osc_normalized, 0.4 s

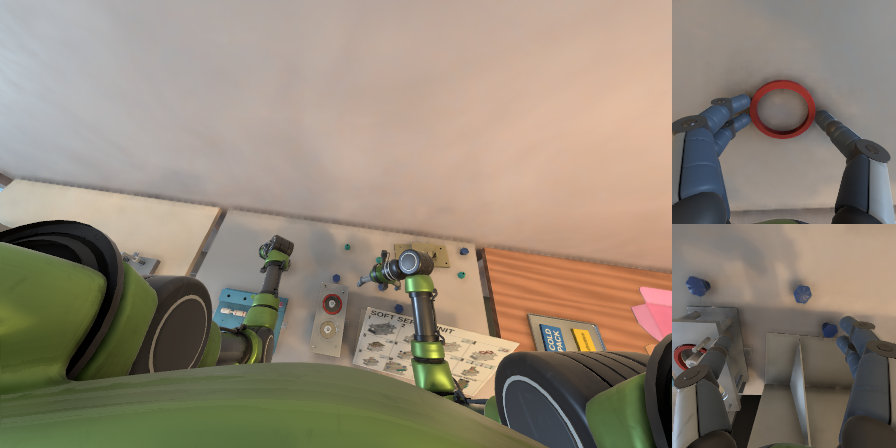R 349 -105 148, 0 0 -100, 13 -99 1, 119, tips 0 -69 146, 12 68 147, -12 67 147. L 410 333 10, 0 0 -100, 17 98 0, 71, tips 0 43 145, 12 -45 146, -12 -46 146. Base. Camera 98 11 972, 50 8 -86, 16 -99 0

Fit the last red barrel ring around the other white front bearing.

[0.000, 0.000, 0.000, 0.000, 0.000, 0.000, -0.89, 0.000, 0.000, 0.000, 0.000, 0.000, 0.000, 0.000, 0.000, 0.000, 0.000, -0.002, 0.003, -0.003, -0.007, 0.000, 0.18, 0.000, -0.026, -0.005, 0.000, 0.012, 0.000, 0.000, 0.013, -0.001, 0.000, 0.000, 0.000]
